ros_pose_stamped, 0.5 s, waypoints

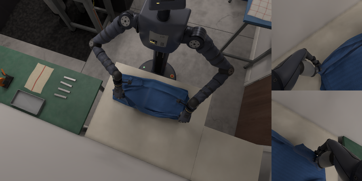R 499 -149 966, -5 21 -98, 100 2 -5, 0, tips 15 39 124, 22 51 126, 2 47 125, -13 47 121, -28 49 110. L 502 337 905, 0 -10 -99, -100 -1 0, 0, tips 17 -36 125, 22 -51 126, 9 -51 127, -13 -47 122, -28 -49 109. Base. Camera 700 133 2196, -22 -16 -96, -35 93 -8
right_pose: {position: {x: 0.4993, y: -0.1487, z: 0.9662}, orientation: {x: -0.700, y: -0.706, z: -0.056, w: 0.093}}
right_gripper: {position: 0.0000}
right_thumb: {thumb_x: 0.0150, thumb_y: 0.0386, thumb_z: 0.1237}
right_index: {index_x: 0.0221, index_y: 0.0512, index_z: 0.1259}
right_middle: {middle_x: 0.0021, middle_y: 0.0474, middle_z: 0.1254}
right_ring: {ring_x: -0.0127, ring_y: 0.0470, ring_z: 0.1212}
right_little: {little_x: -0.0275, little_y: 0.0488, little_z: 0.1096}
left_pose: {position: {x: 0.5020, y: 0.3365, z: 0.9054}, orientation: {x: 0.711, y: -0.702, z: 0.036, w: 0.038}}
left_gripper: {position: 0.0002}
left_thumb: {thumb_x: 0.0170, thumb_y: -0.0360, thumb_z: 0.1254}
left_index: {index_x: 0.0217, index_y: -0.0514, index_z: 0.1260}
left_middle: {middle_x: 0.0087, middle_y: -0.0511, middle_z: 0.1269}
left_ring: {ring_x: -0.0127, ring_y: -0.0473, ring_z: 0.1217}
left_little: {little_x: -0.0277, little_y: -0.0486, little_z: 0.1095}
base: {forward: 0.0000, left: 0.0000, turn_left: 0.000}

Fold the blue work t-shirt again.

right_pose: {position: {x: 0.4994, y: -0.1489, z: 0.9669}, orientation: {x: -0.700, y: -0.706, z: -0.056, w: 0.092}}
right_gripper: {position: 0.0004}
right_thumb: {thumb_x: 0.0196, thumb_y: 0.0715, thumb_z: 0.1064}
right_index: {index_x: 0.0188, index_y: 0.0306, index_z: 0.1156}
right_middle: {middle_x: 0.0056, middle_y: 0.0372, middle_z: 0.1193}
right_ring: {ring_x: -0.0127, ring_y: 0.0469, ring_z: 0.1211}
right_little: {little_x: -0.0275, little_y: 0.0496, little_z: 0.1095}
left_pose: {position: {x: 0.5015, y: 0.3375, z: 0.9060}, orientation: {x: 0.711, y: -0.701, z: 0.036, w: 0.037}}
left_gripper: {position: 0.0005}
left_thumb: {thumb_x: 0.0203, thumb_y: -0.0751, thumb_z: 0.1053}
left_index: {index_x: 0.0185, index_y: -0.0287, index_z: 0.1152}
left_middle: {middle_x: 0.0045, middle_y: -0.0385, middle_z: 0.1200}
left_ring: {ring_x: -0.0127, ring_y: -0.0479, ring_z: 0.1216}
left_little: {little_x: -0.0277, little_y: -0.0485, little_z: 0.1095}
base: {forward: 0.0001, left: 0.0000, turn_left: 0.000}
